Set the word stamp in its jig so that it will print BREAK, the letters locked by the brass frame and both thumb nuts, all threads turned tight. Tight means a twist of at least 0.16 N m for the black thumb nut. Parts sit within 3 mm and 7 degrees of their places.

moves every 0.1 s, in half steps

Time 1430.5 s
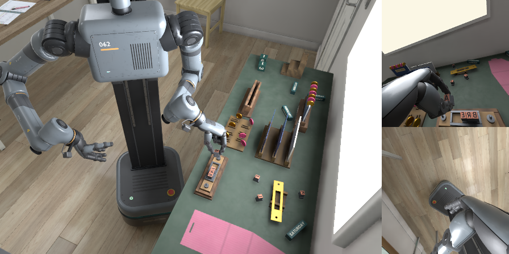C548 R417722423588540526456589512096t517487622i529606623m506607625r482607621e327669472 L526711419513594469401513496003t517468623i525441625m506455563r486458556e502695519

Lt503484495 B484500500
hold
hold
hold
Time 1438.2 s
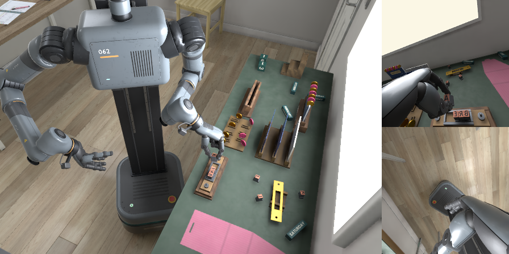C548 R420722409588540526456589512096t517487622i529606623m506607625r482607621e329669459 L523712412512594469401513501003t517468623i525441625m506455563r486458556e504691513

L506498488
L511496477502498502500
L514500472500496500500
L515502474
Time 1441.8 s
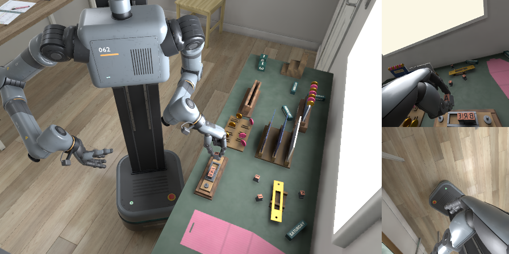C548 R419722410588540526456589513096t517487622i529606623m506607625r482607621e328669463 L526712412513595470401513497003t517468623i525441625m506455563r486458556e502692515

B515500500
hold
hold
hold
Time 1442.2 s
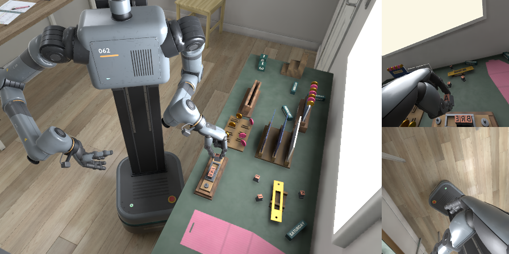C548 R419722410588540526456589512096t517487622i529606623m506607625r482607621e329669459 L526711412513594469401513497003t517468623i525441625m506455563r486458556e502692511

hold
hold
hold
hold
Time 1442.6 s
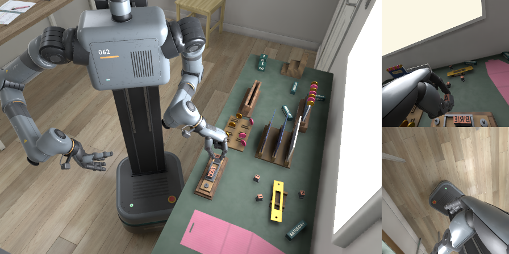C548 R420722409588540526456589512096t517487622i529606623m506607625r482607621e329669459 L527712411513594470401513497003t517468623i525441625m506455563r486458556e502692511

hold
hold
L490498490500504502500
L476496483500510502500
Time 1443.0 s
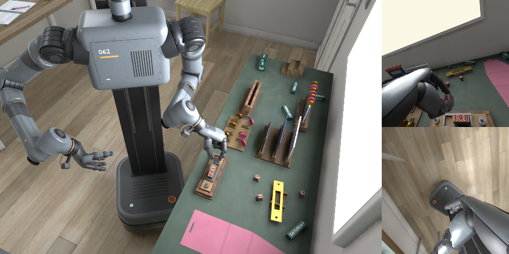C548 R420722409588540526456589512096t517487622i529606623m506607625r482607621e329669459 L525711409512594469401512500003t517468623i525441625m506455563r486458556e502692511

L469500482500512500500
L472504484498510500500
L483502489
hold
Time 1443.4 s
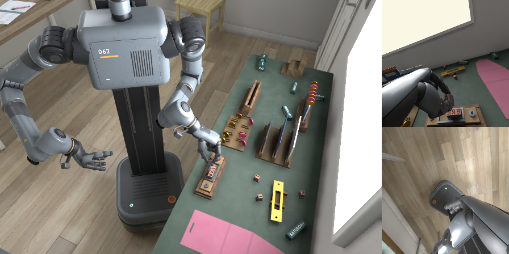C548 R420722409588540526456589512096t517487622i529606623m506607625r482607621e329669459 L520712407510594468401512505003t517468623i525441625m506455563r486458556e502693509

hold
hold
B500500505
B500500519
B500500538
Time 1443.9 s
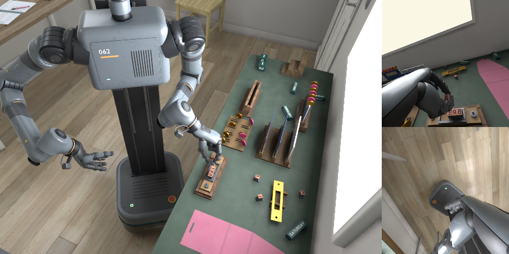C548 R421722409588540527456589512096t517487622i529606623m506607625r482607621e330669457 L521712408511594468401512503003t517468623i525441625m506455563r486458556e502693510

L502500502 B500500552
R504500499 B500500552
B500500541
L500500500 B500500521
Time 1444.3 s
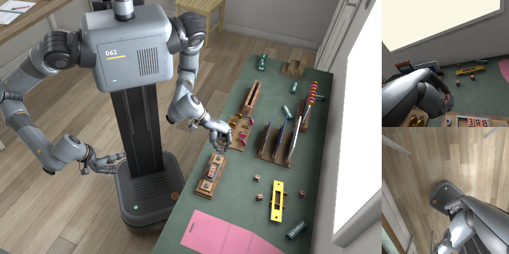C548 R433722406582540540455589505096t517487622i529606623m506607625r482607621e335669440 L532712421515594470401512489003t517468623i525441625m506455563r486458556e497693519

R496500501
L498498498
hold
hold
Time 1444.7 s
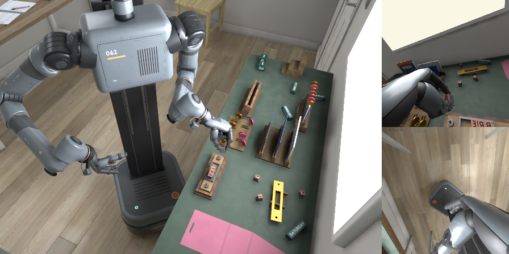C548 R433722406582540541455589505096t517487622i529606623m506607625r482607621e335669440 L532712422515594470402512488003t517468623i525441625m506455563r486458556e497693519

hold
hold
hold
L504498509500498500500
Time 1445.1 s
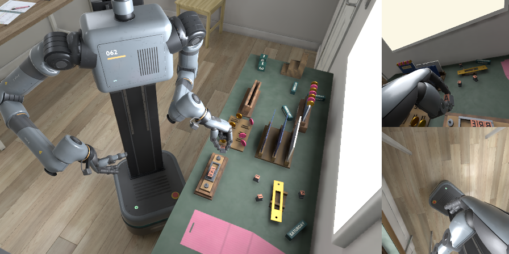C548 R433722406582540541455589505096t517487622i529606623m506607625r482607621e335669440 L532712422515594470402512488003t517468623i525441625m506455563r486458556e497693519

L509496521502496500500
L510498526502494500500
L510502524500494498500
L505502513500496498500
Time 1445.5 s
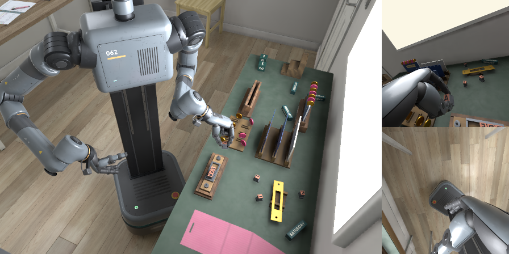C548 R433722407582540541455589505096t517487622i529606623m506607625r482607621e335669440 L535712427517594471402513484003t517468623i525441625m506455563r486458556e496691523

hold
L500500500
hold
B500500498
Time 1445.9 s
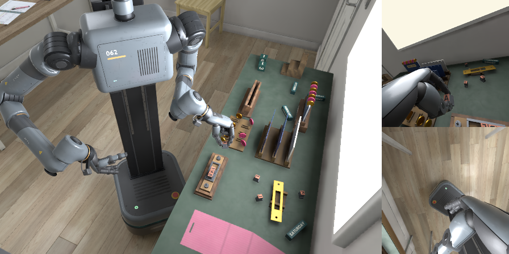C548 R433722406582540541455589505096t517487622i529606623m506607625r482607621e335669440 L535712427517594472402513483003t517468623i525441625m506455563r486458556e496691523

B500500489
B500500471
R498500500 B500500454
L498500498 B500500448
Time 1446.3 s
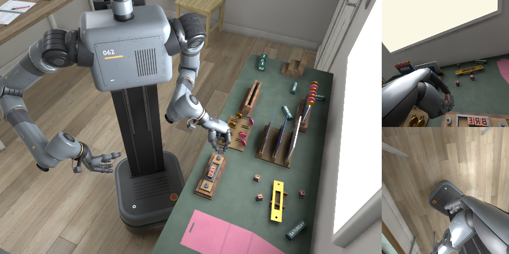C548 R425722408586540533455589509096t517487622i529606623m506607625r482607621e332669448 L529712418515594470401513493003t517468623i525441625m506455563r486458556e499691519

B500500454
B500500469
B500500488
R504500499 L502500502
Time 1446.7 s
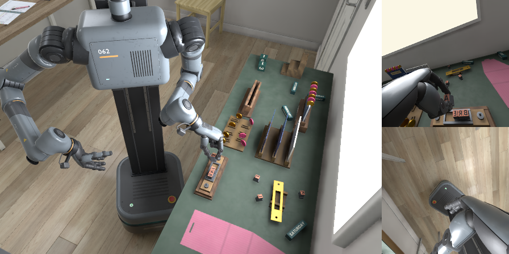C548 R419722409588540525456589512096t517487622i529606623m506607625r482607621e329669460 L523712411512594469401513501003t517468623i525441625m506455563r486458556e502691513

L502500502
hold
hold
hold
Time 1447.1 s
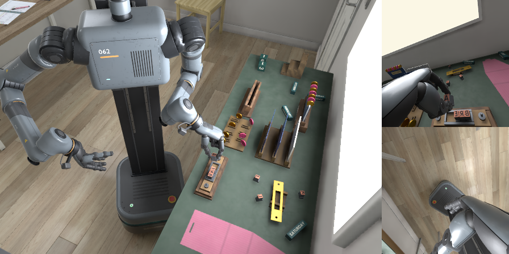C548 R420722409588540526456589512096t517487622i529606623m506607625r482607621e329669459 L523712412512594469401513500003t517468623i525441625m506455563r486458556e502691513

hold
L508498488
L513498476500498502500
L514500472e514516464
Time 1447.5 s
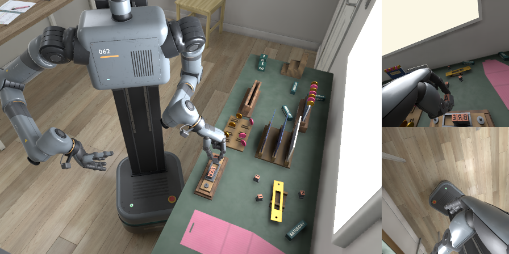C548 R420722409588540526456589512096t517487622i529606623m506607625r482607621e329669459 L525711409512594469401512500003t517468623i525441625m506455563r486458556e502693510

L512502473498498500500e520512469
L509502484e510506481
L503500495
hold
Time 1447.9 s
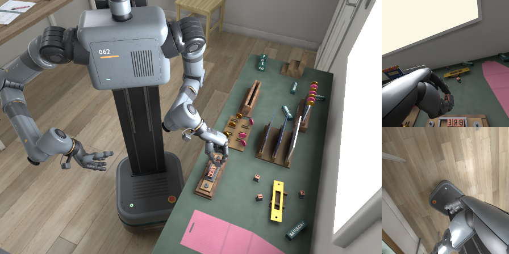C548 R420722409588540526456589512096t517487622i529606623m506607625r482607621e329669459 L527712406512594469401512499003t517468623i525441625m506455563r486458556e504694506

hold
B499500500
B490500500
B475500500
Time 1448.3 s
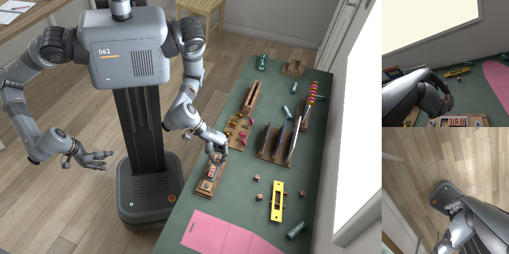C548 R420723411588540526456589513096t517487622i529606623m506607625r482607621e329669460 L526712407512594469401512499003t517468623i525441625m506455563r486458556e504694508

B464500500
B461500500
B469500500
B485500501
